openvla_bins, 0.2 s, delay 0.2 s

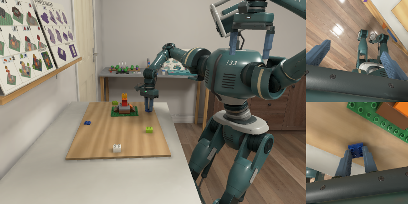R -25 37 1475, -3 96 29, -73 -22 65, 24. L 304 -156 790, -3 96 29, -58 -25 78, 110. Base. Camera 1310, 3 -96 -29

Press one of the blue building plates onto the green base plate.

101 107 149 126 181 144 26 128 128 128 128 128 128 255 128 128 128
